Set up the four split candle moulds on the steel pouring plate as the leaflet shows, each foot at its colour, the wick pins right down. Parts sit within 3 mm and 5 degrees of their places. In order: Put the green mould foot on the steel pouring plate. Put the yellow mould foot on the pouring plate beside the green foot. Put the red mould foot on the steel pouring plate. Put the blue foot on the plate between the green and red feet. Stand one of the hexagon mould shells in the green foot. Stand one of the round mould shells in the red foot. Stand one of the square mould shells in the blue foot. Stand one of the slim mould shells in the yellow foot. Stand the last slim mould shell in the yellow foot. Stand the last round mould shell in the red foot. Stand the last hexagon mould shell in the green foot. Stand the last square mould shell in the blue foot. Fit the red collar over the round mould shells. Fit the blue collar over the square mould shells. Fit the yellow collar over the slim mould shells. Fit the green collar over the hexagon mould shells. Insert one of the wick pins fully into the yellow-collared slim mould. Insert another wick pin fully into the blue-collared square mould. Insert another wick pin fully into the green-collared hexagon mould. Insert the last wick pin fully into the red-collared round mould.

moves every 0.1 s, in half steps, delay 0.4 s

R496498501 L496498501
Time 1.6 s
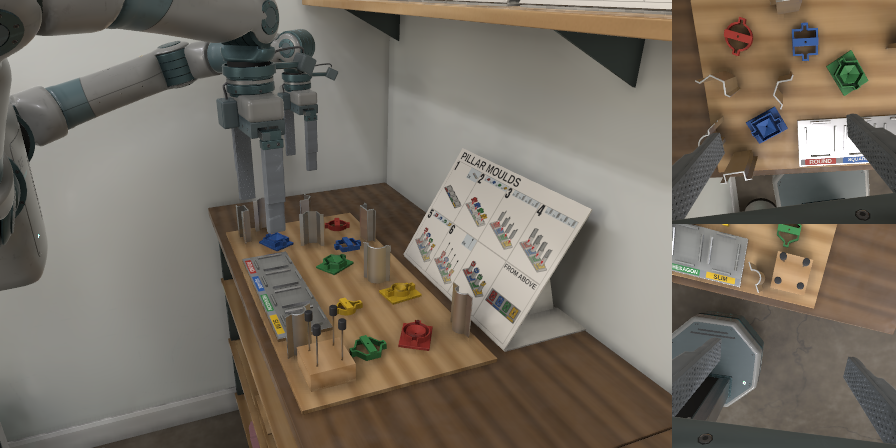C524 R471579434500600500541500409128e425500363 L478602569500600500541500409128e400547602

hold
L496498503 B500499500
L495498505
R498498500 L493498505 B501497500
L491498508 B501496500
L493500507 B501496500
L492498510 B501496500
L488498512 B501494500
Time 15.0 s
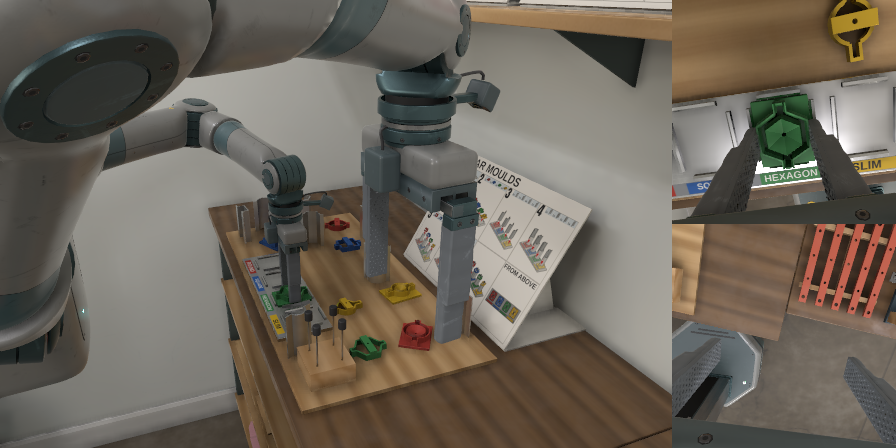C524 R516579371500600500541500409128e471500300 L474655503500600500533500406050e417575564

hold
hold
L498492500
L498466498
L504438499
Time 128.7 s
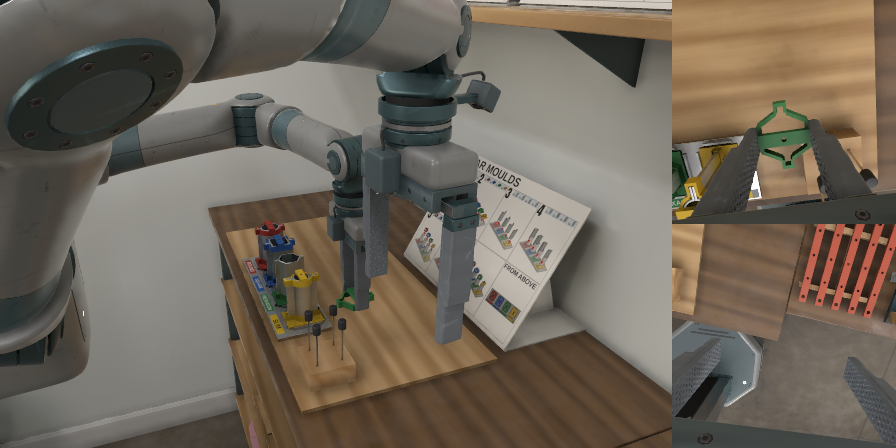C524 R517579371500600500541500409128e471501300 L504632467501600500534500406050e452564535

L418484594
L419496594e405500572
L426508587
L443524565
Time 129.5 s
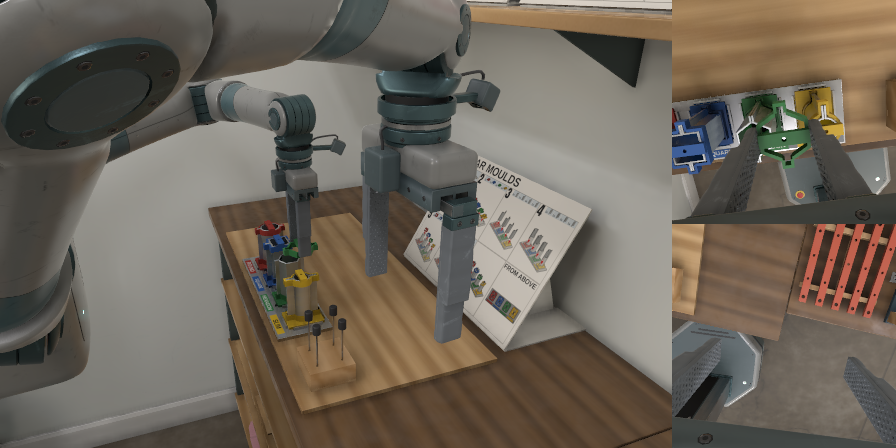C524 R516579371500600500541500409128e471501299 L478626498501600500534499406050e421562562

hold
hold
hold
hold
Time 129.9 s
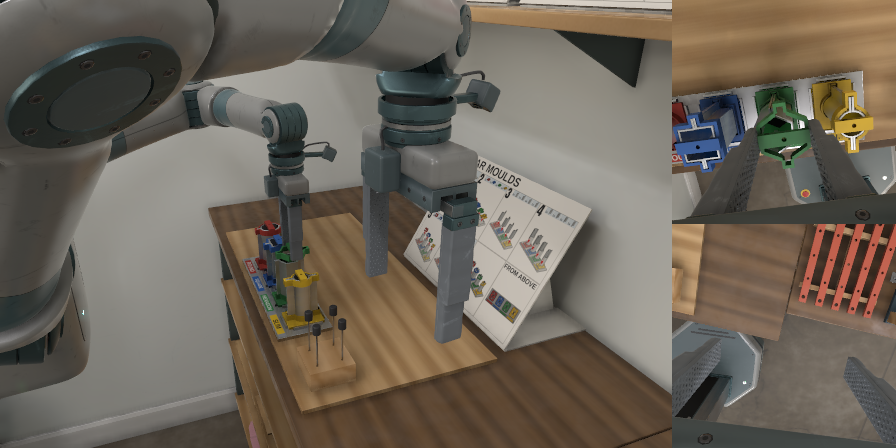C524 R517579371500600500541500409128e471501299 L476629501500600500534500406050e418564563

hold
L500498498
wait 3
L489504508
L484508515500502500500
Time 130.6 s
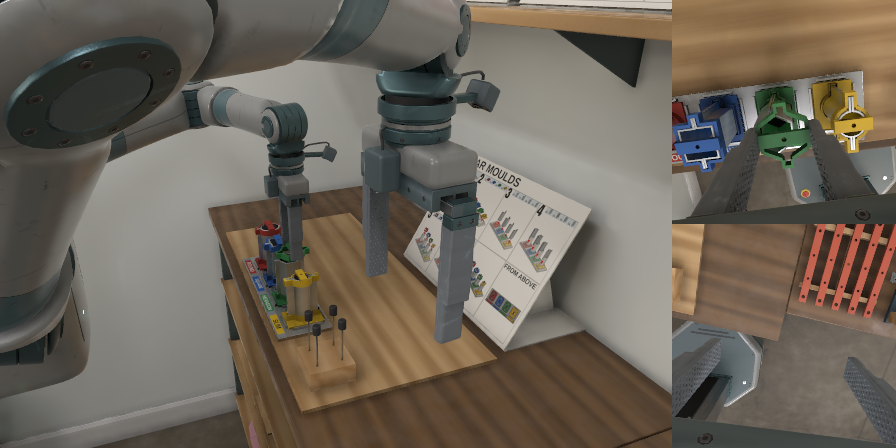C524 R517579371500600500541500409128e471501299 L476629500500600500534500406050e418564563

L484512515
L490512510
L495514505
L496516501
L498518500
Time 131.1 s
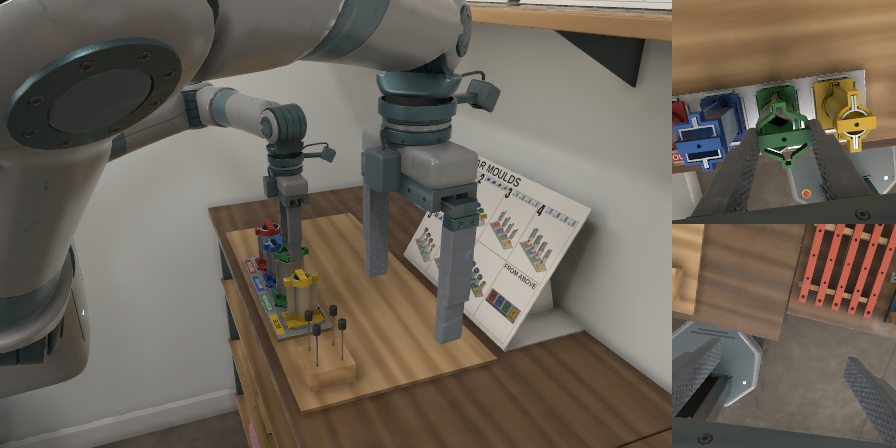C524 R516579371500600500541500409128e471501299 L474631502500600500533500406050e416565564

L498518500
L498512500
hold
hold
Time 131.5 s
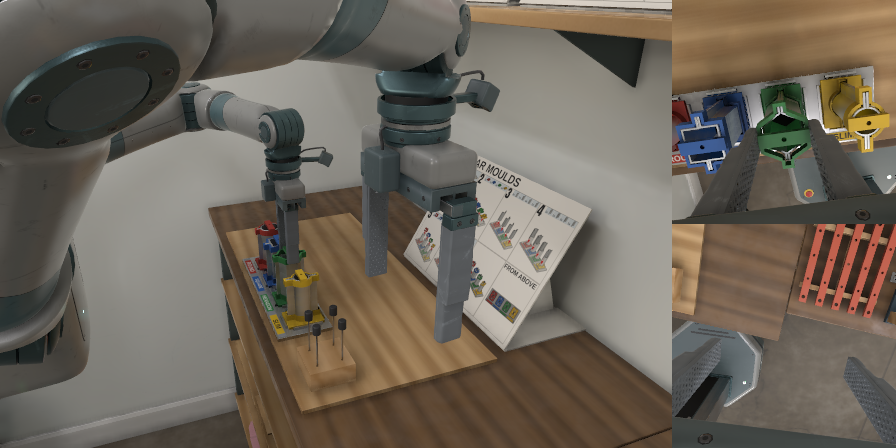C524 R517579371500600500541500409128e471501299 L474633503500600500533500406050e416567565

L498502498500500500510
L498502498500500500508
hold
L498498500
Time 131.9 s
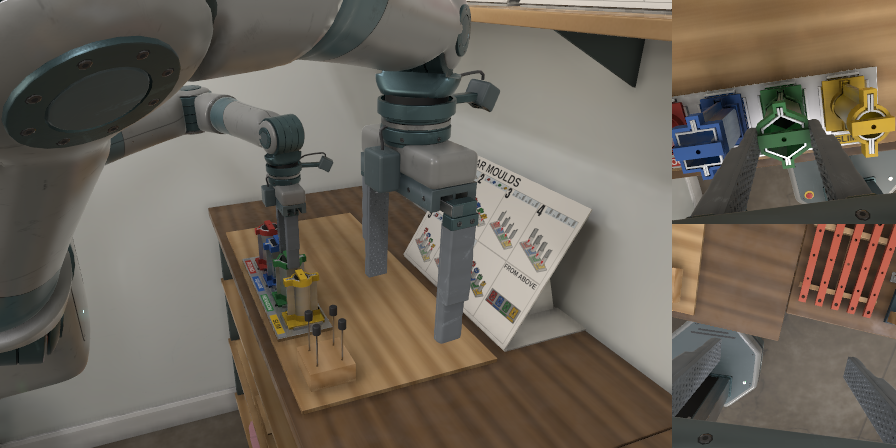C524 R516579371500600500541500409128e471501299 L474635503500600500533500406050e416567565

L498480500
L498452500
L499428496
L501416492
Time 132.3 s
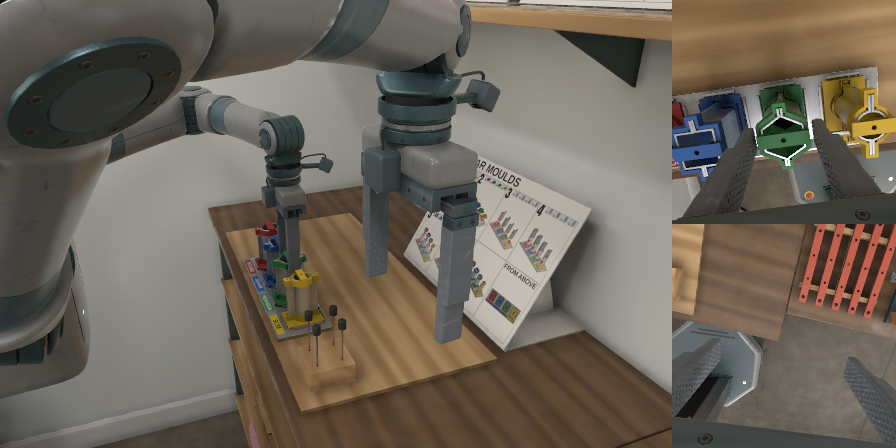C524 R517579371500600500541500409128e471501299 L474636503500600500533500406058e416568565

L511422470e527448481
L524440441e556456463
L535460414
L542474397
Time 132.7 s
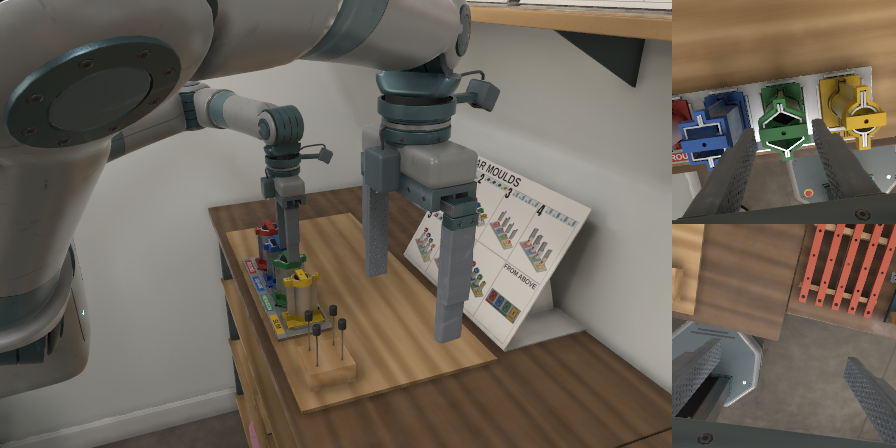C524 R516579371500600500541500409128e471501299 L474627503500600500533500406058e416562564

L547484388
L546490384
L546496384
L546502384
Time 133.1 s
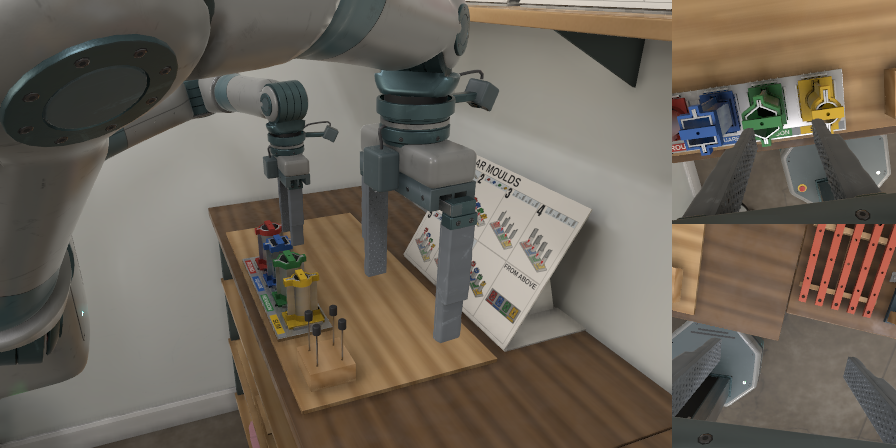C524 R517579371500600500541500409128e471501300 L480617489500600500533500406058e428555556

L545514388e579500410
L542530395
L534544417
L523552445
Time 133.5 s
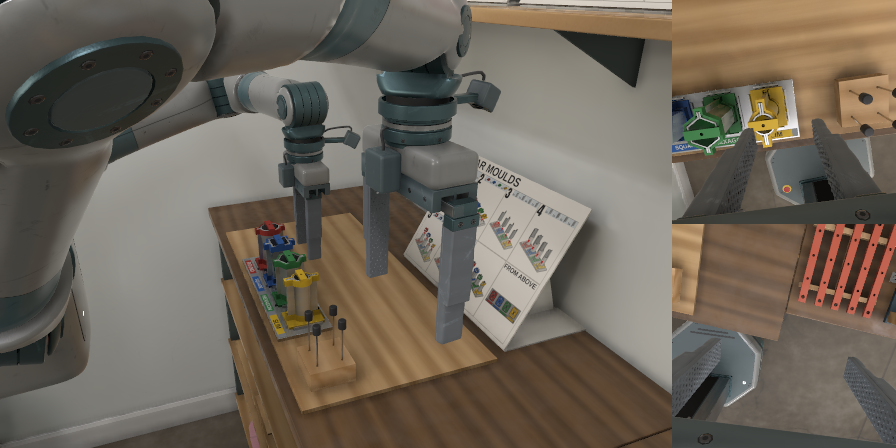C524 R517579371500600500541500409128e471501300 L488616471500600500533501406058e446554541

L511544474
L503526491
hold
hold
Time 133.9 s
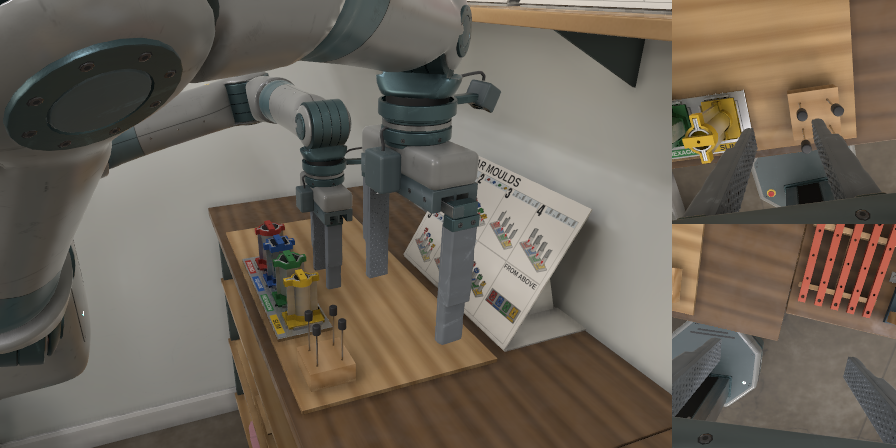C524 R517579371500600500541500409128e471501300 L496623452500600501533501406058e457557527

hold
hold
L496498501500500500470
hold
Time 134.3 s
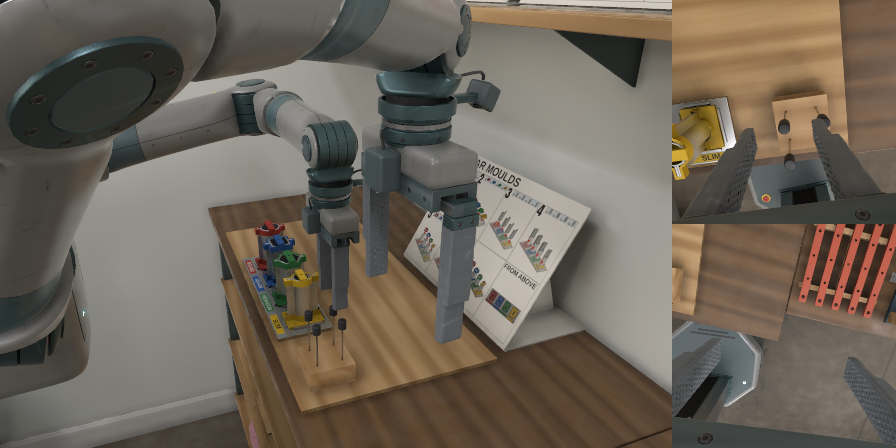C524 R516579371500600500541500409128e471500300 L496626451500600500533500406058e457559526

hold
hold
L498508500
L498524500
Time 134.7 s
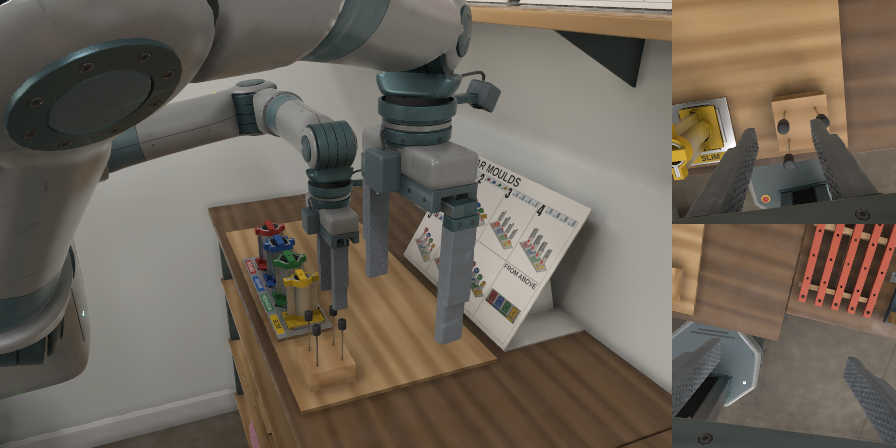C524 R517579371500600500541500409128e471501299 L496626451500600500533500406028e457559526

L496536501
L496536501
L498526502
hold
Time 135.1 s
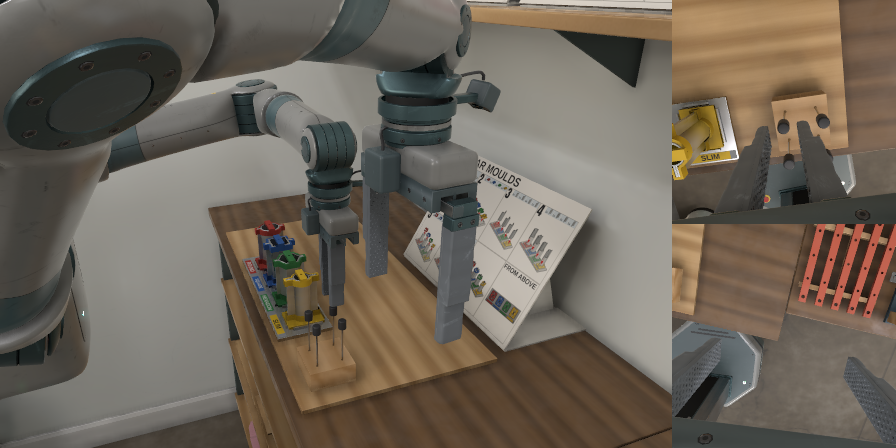C524 R517579371500600500541500409128e471501300 L496629451500600500533500406028e458560526

L496504501
hold
hold
L498498500
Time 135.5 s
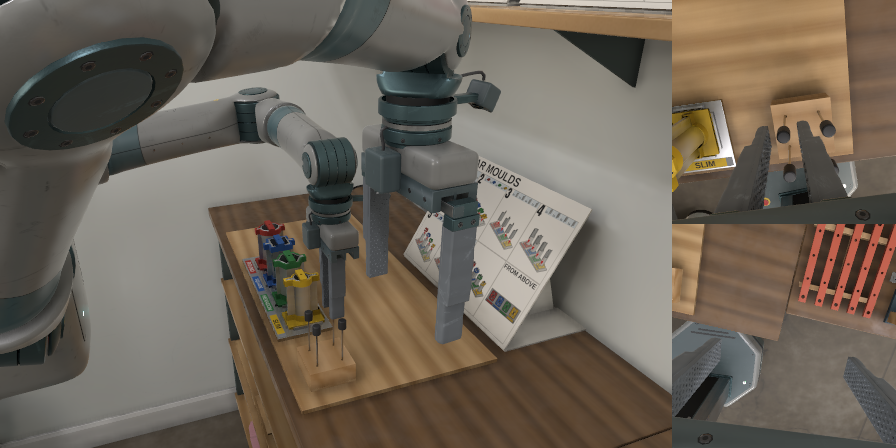C524 R517579371500600500541500409128e471501300 L496633451500600500533500406028e458563526

L498498500500500500481
hold
hold
L498498500500500500495
hold
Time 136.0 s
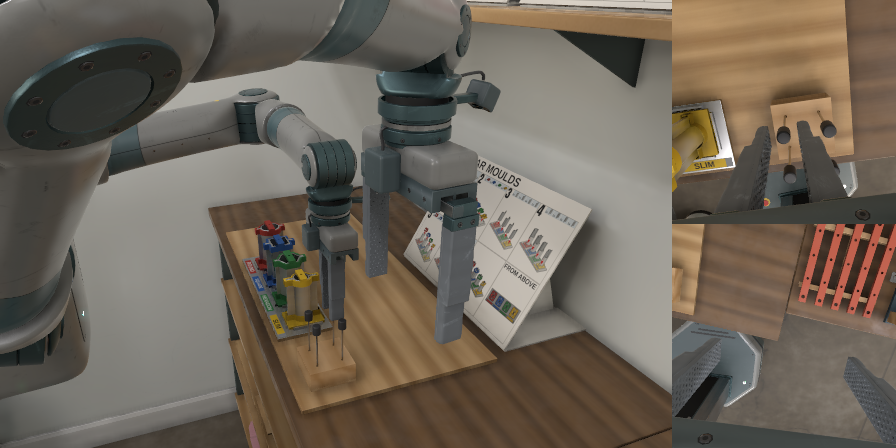C524 R517579371500600500541500409128e471501300 L496634451500600500533500406016e458563526

hold
L496480503500500498504
L496450503
L495414505
L492388510e488430502
L483382530500500502500
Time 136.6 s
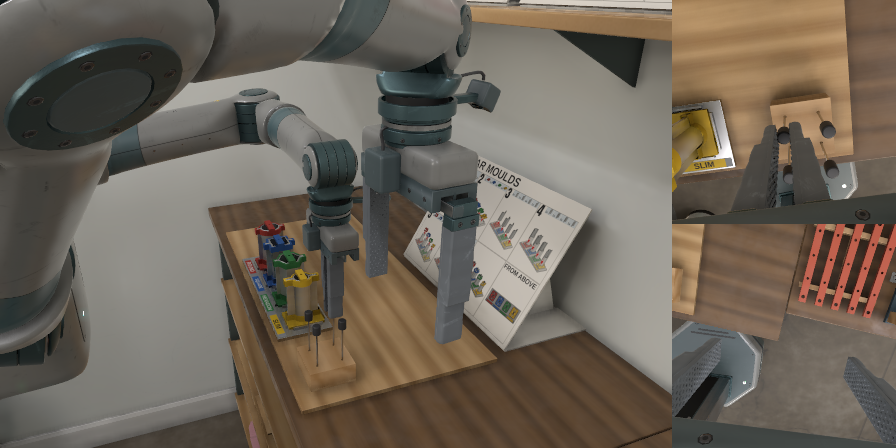C524 R517579371500600500541500409128e471501300 L496633451500600500533500406012e458563526

L471388554
L460406580
L449426599
L446448605
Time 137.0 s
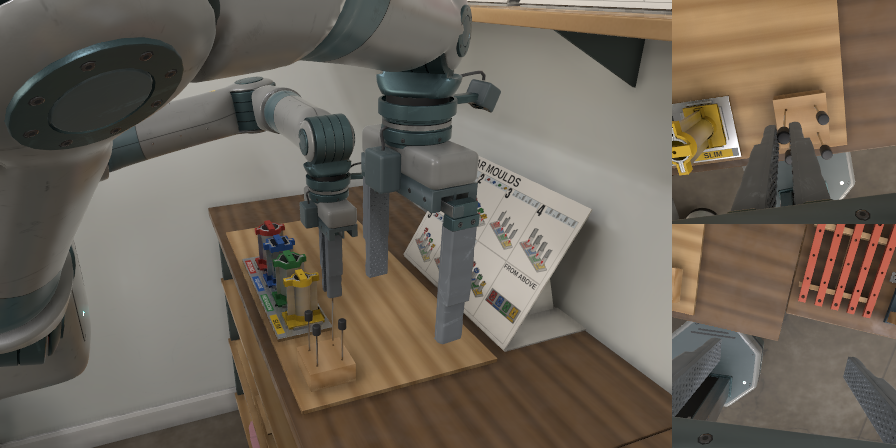C524 R517579371500600500541500409128e471501300 L495616453501600500533500406012e455552528

L445472601
L456500583
L470528556
L483536530
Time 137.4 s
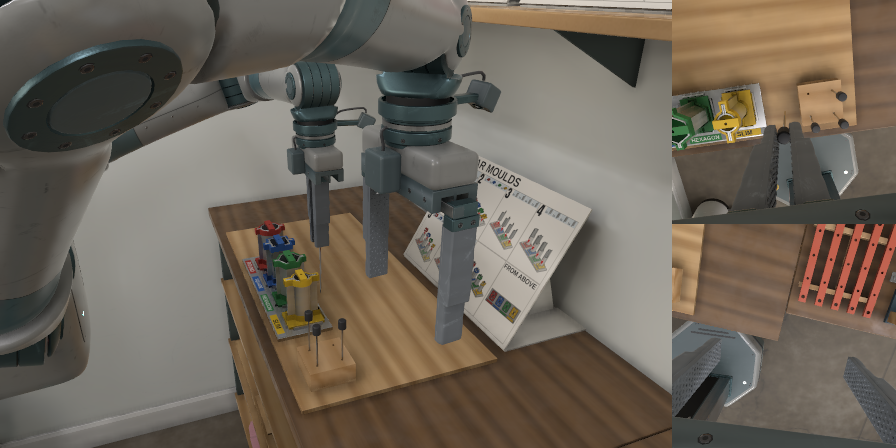C524 R516579371500600500541500409128e471501300 L488601468501600500533499406012e443546541

L492526512
hold
hold
hold
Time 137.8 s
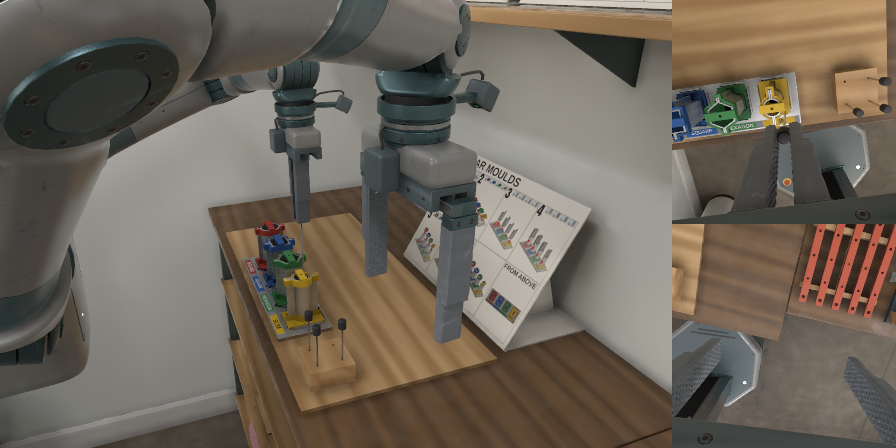C524 R516579371500600500541500409128e471501299 L482604480500600500533500406012e435549550

hold
hold
L497500507502500498500
L494500513503500495500e489494508
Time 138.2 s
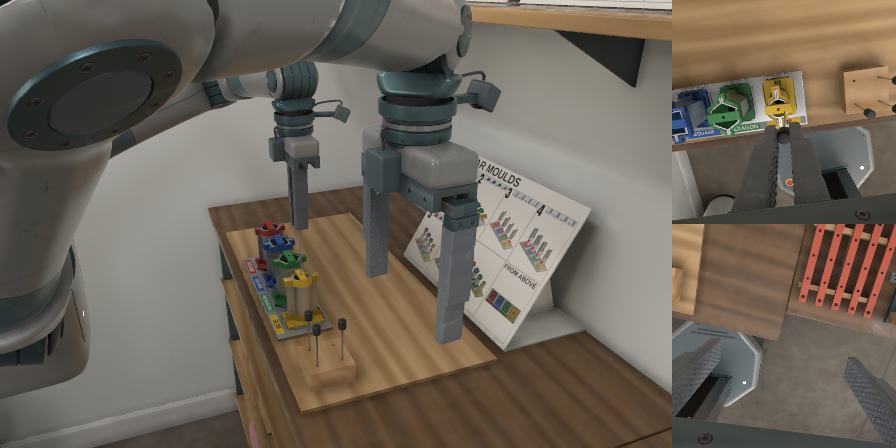C524 R517579371500600500541500409128e471501299 L481605480500600500533500406012e435550550

L492502514
L494502509
L497504505
L498506502
L498508502
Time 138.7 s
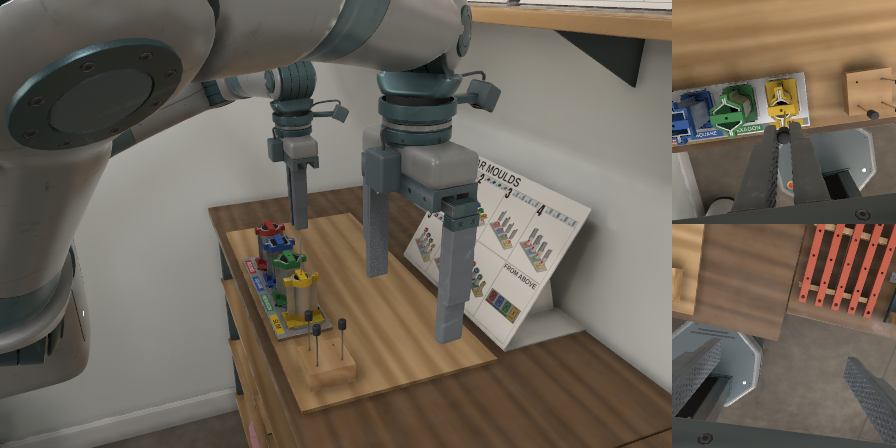C524 R517579371500600500541500409128e471500299 L481606482502600501533501406012e433549551

L496510501
hold
hold
hold
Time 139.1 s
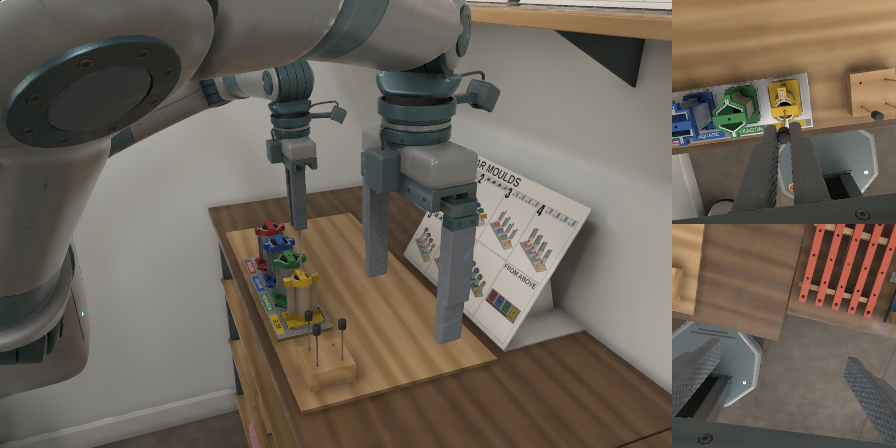C524 R517579371500600500541500409128e471500299 L481607483502600502533501406012e433549552

L498520500
L498540500
L498564500
L498576500
L496582501502500498500
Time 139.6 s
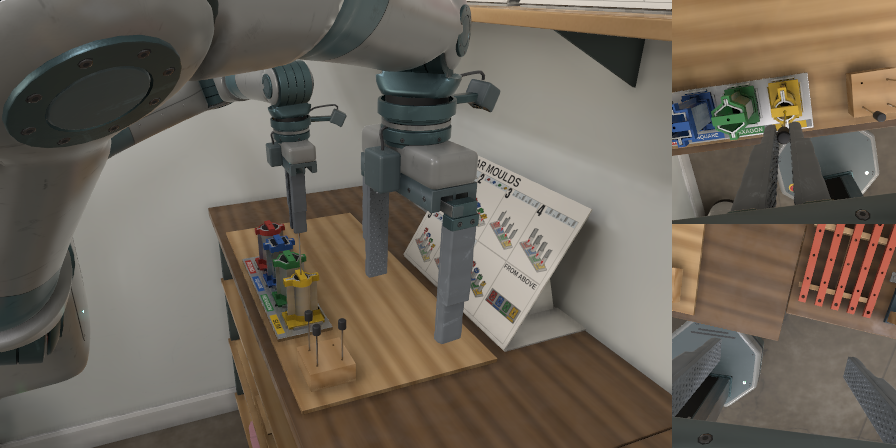C524 R517579371500600500541500409128e471500299 L481609483502600502533501406012e433551552

L496578501
L496562501
L498544500
L498522500
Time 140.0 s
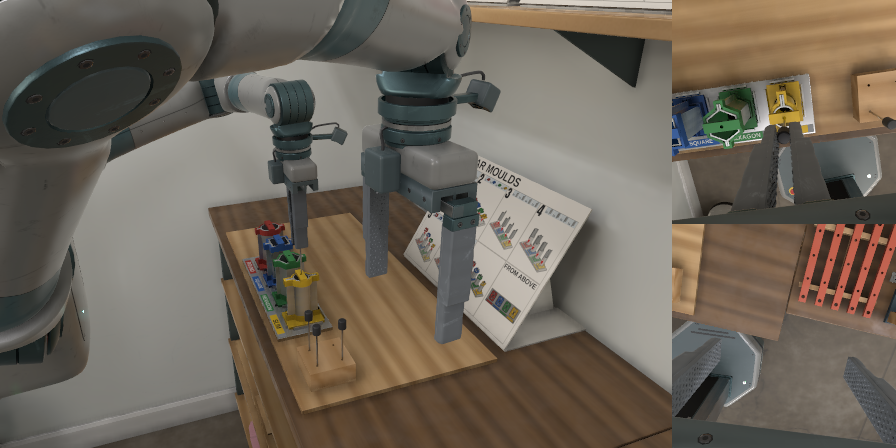C524 R517579371500600500541500409128e471500299 L481620482502600502533501406012e434559552

hold
hold
L498502500500500500517
hold
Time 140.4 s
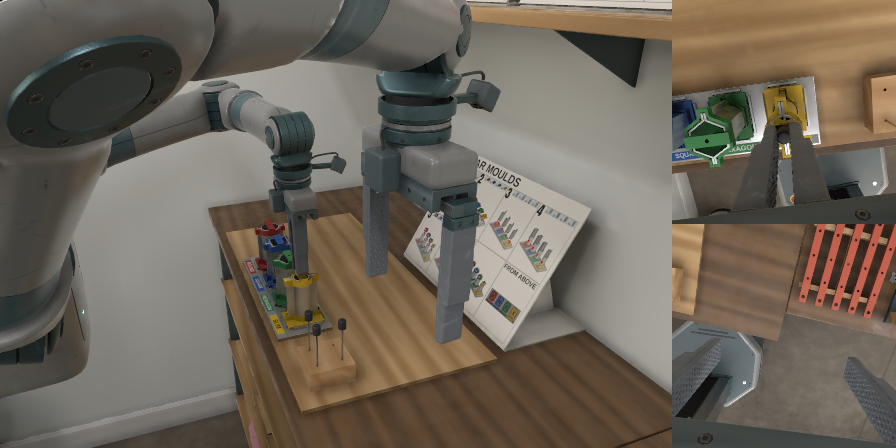C524 R517579371500600500541500409128e471500299 L481631482502600502533501406012e434564553

hold
hold
L496492501
L498468498
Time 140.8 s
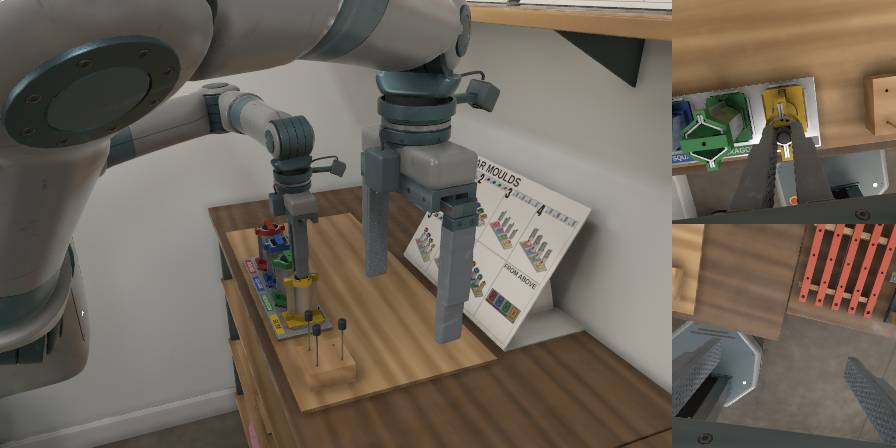C524 R517579371500600500541500409128e471500299 L481631482502600502533501406029e434565553

L499444492e505464493
L502438465498500500500e522456476
L507448436
L511472404498500502500
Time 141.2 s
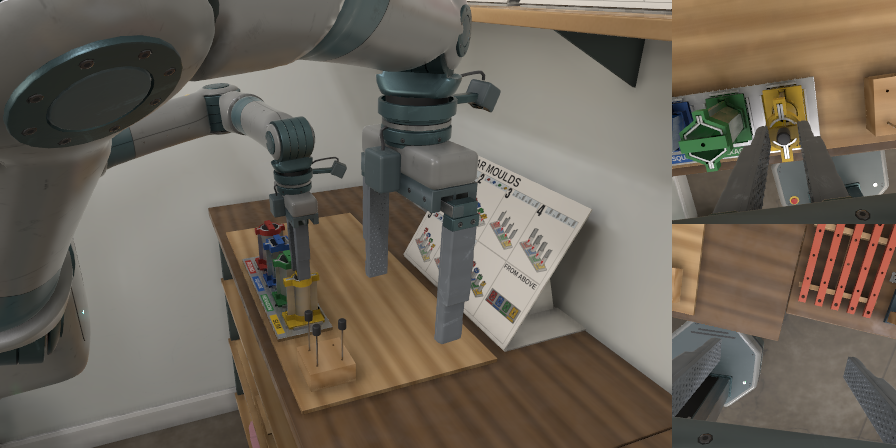C524 R517579371500600500541500409128e471500299 L481631482502600502533501406029e434564553

L514492388498500502500
L514510377
L513518382498500502500
L509524403
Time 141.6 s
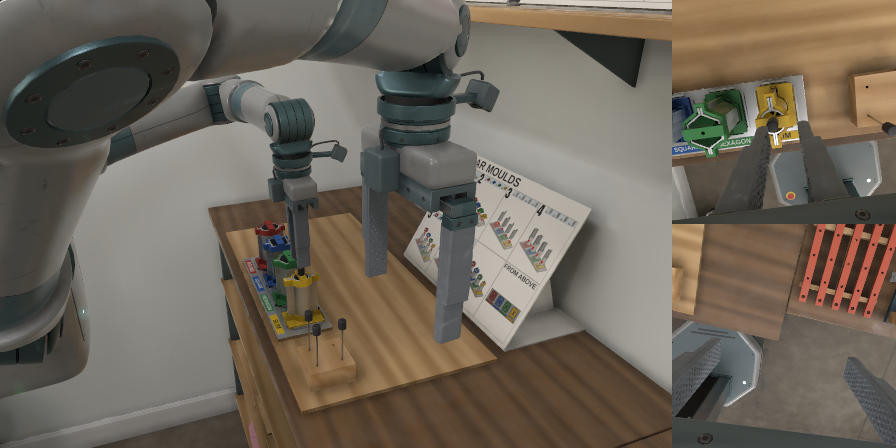C524 R516579371500600500541500409128e471501299 L482621473502600502533501406029e441557546

L504526432496500501500
L502520465
hold
L498502498
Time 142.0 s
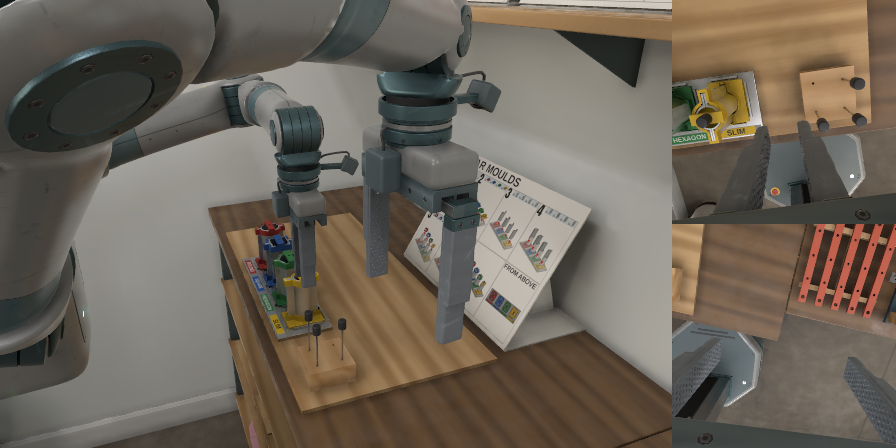C524 R517579371500600500541500409128e471501300 L485623454500600501533501406029e455558530

hold
hold
L498514498
L496532499
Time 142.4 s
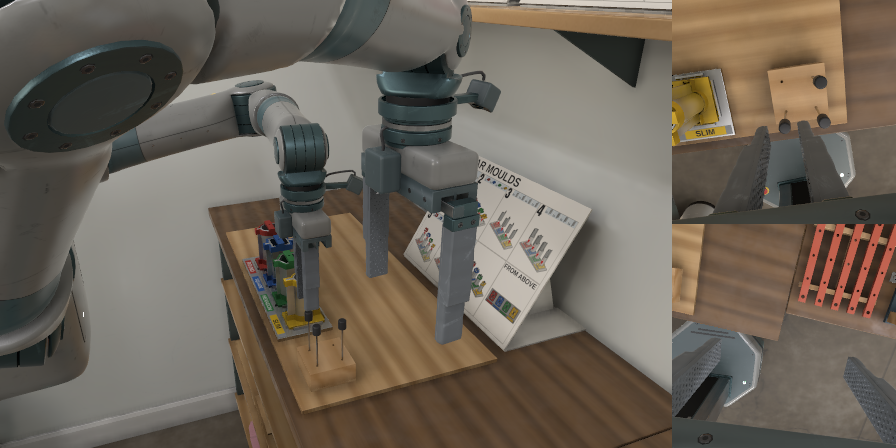C524 R517579371500600500541500409128e471501300 L486626447500600500533500406029e457560527

L496540501
L496532501
L498518500
L496508501
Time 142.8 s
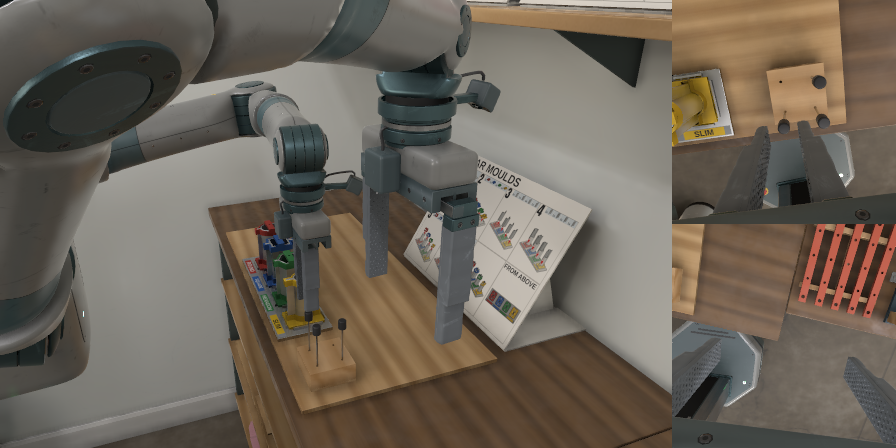C524 R517579371500600500541500409128e471501300 L486628447500600500533500406029e457562527

hold
hold
hold
L498498502500502500479
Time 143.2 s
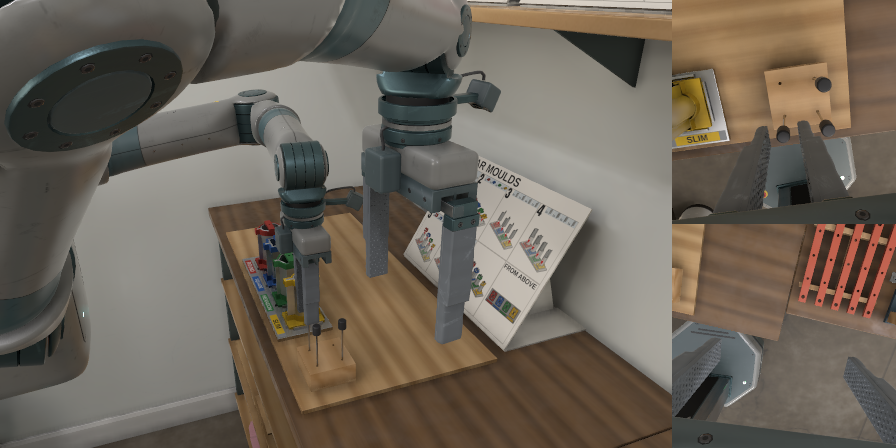C524 R517579371500600500541500409128e471501300 L486633447500600500533500406029e457565527

hold
hold
hold
L498482500
L498452500502500500495
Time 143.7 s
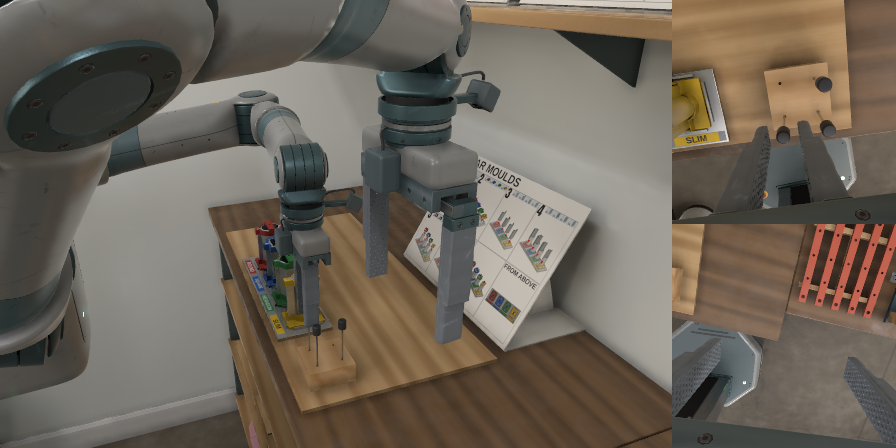C524 R517579371500600500541500409128e471501300 L486633447500600500532500405013e457565527

L496418503502500500504
L495392505e490428502
L491380520
L487382541
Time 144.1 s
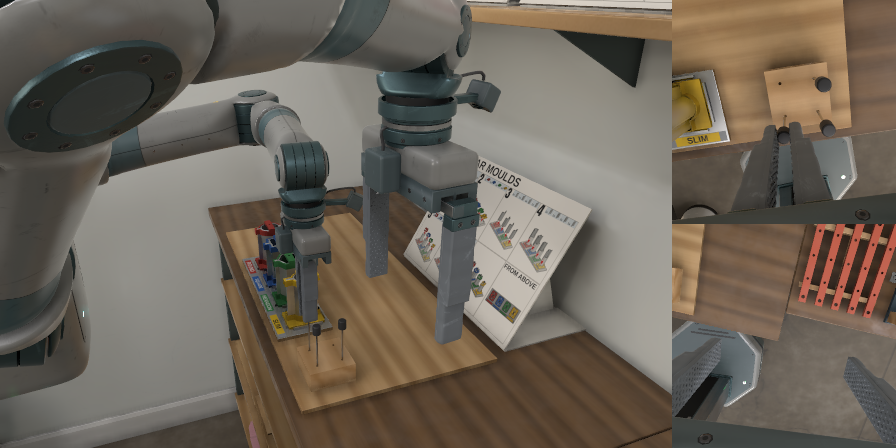C524 R517579371500600500541500409128e471501300 L486631447500600500532500405012e457563527

L482398568
L476416590
L471436607500498500500
L468452616
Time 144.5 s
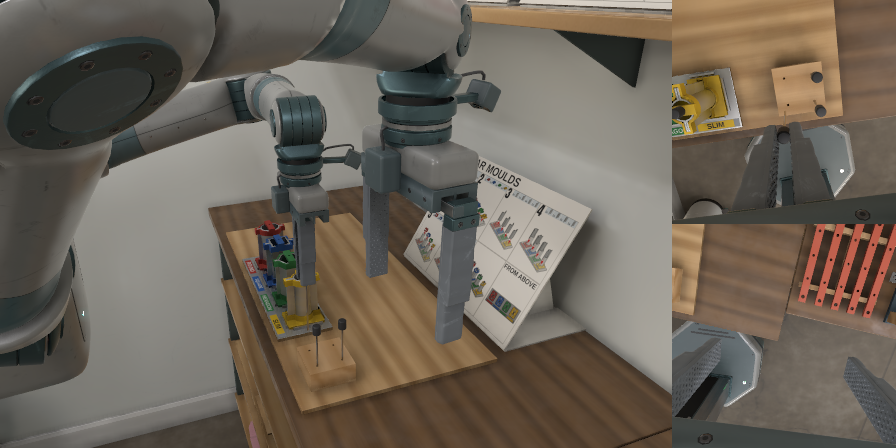C524 R517579371500600500541500409128e471500300 L485608452500600500532500405012e454550529

L465466622
L466476624
L466486626
L466492626e399500571
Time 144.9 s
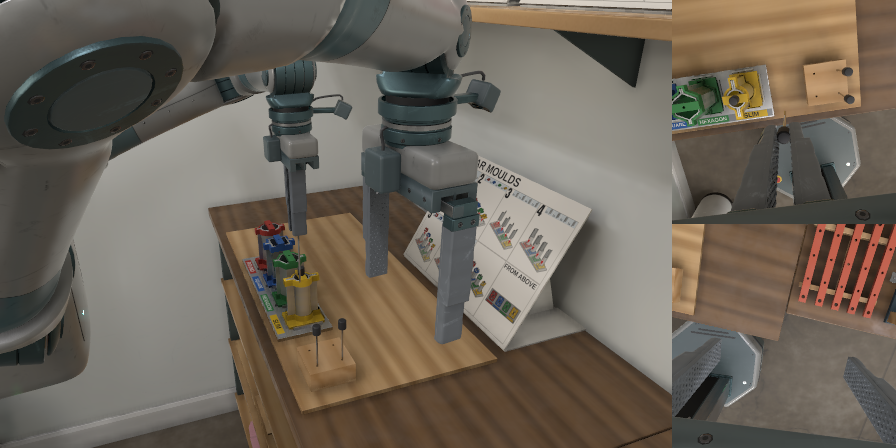C524 R517579371500600500541500409128e471500300 L481598468501600500533500406012e442545542

L466498626e394492564
L466502626e395502560
L467514622e404522554
L468528618
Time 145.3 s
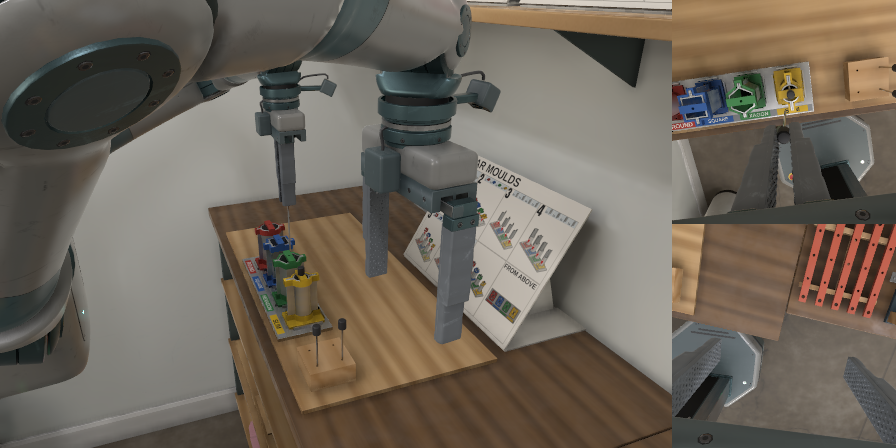C524 R517579371500600500541500409128e471501299 L474595493500600500533500406012e425546557

L475542596
L481550564
L490544532
L496526511
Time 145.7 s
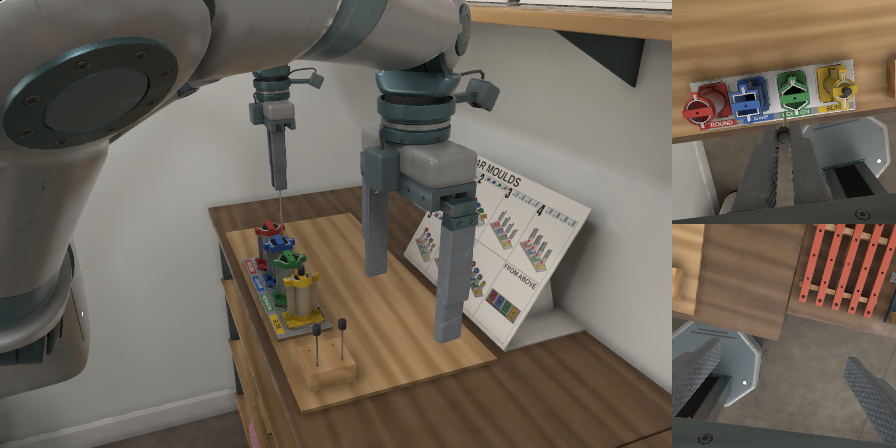C524 R516579371500600500541500409128e471501299 L469598515500600500533500406012e406548567

hold
L498500498
hold
hold
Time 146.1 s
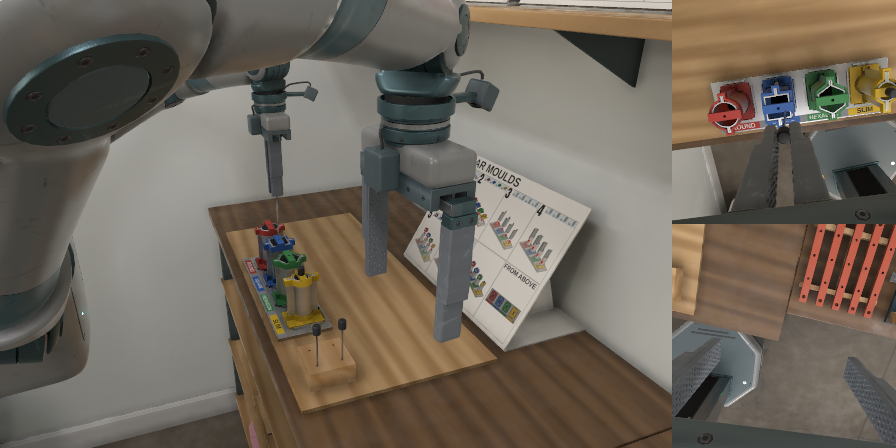C524 R516579371500600500541500409128e471501299 L467605521500600500533500406012e400554570

L495498507502500498500
L494500511
L494502511504500497500
L495504507
L496504503
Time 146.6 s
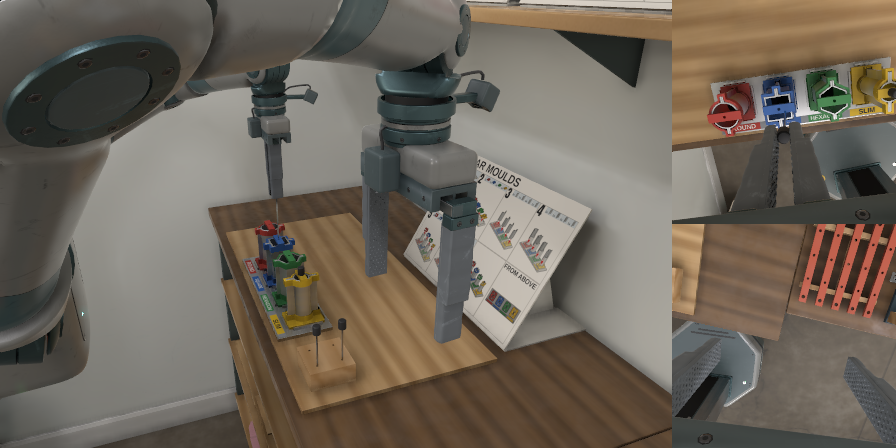C524 R516579371500600500541500409128e471501299 L467605521500600500533500406012e399554570

L498504500
L498508500
L498510500
hold
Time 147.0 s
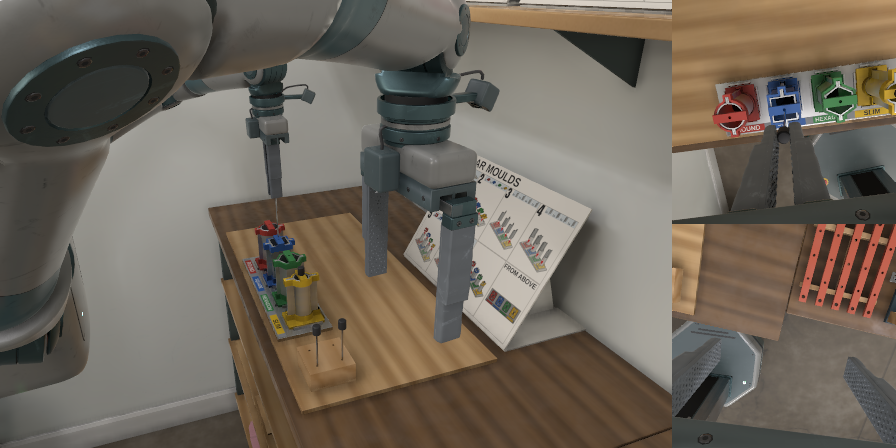C524 R516579371500600500541500409128e471501300 L466606523502600502533501406012e398555571

hold
hold
L498518498
L498540498
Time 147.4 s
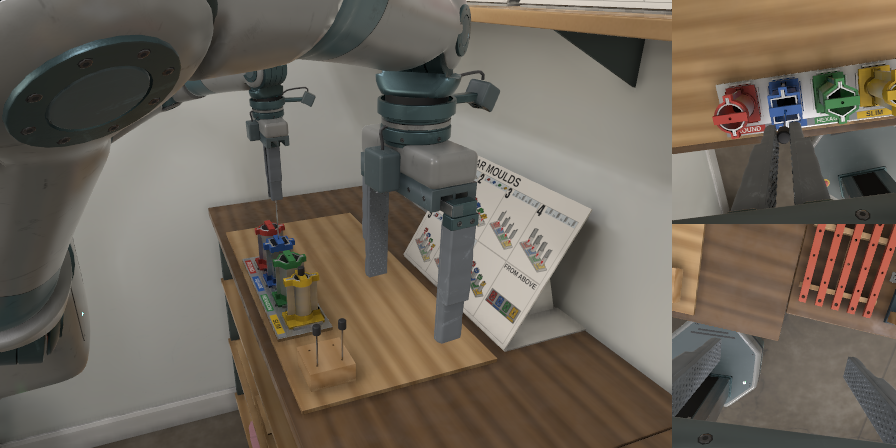C524 R516579371500600500541500409128e471501299 L466608523502600502533502406012e398556571

L498564498
L498576500
L498582498e497536505
L498578498
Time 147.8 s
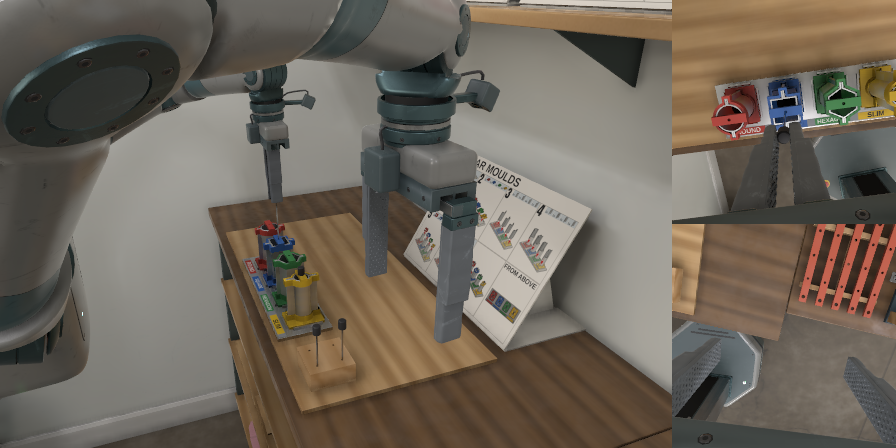C524 R516579371500600500541500409128e471501299 L466611523501600502533502406012e398557571

L498562498
L498544498
L498522500
hold
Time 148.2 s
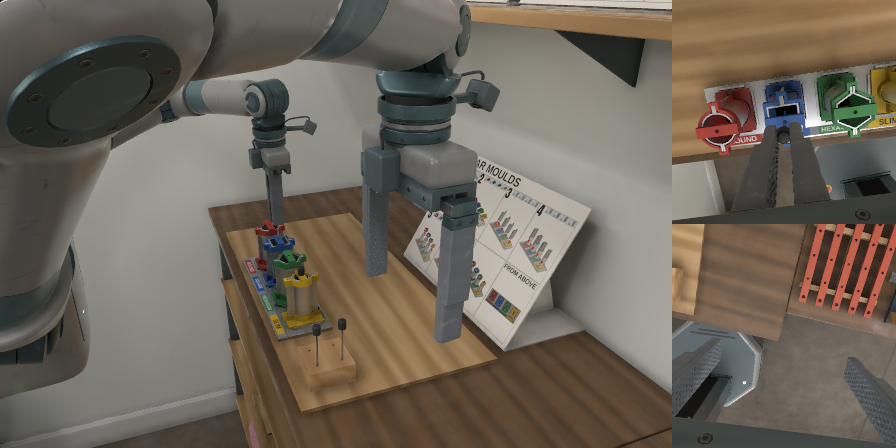C524 R516579371500600500541500409128e471501299 L466627523501600502533502406012e397563572

hold
hold
L498502498500500500517
hold
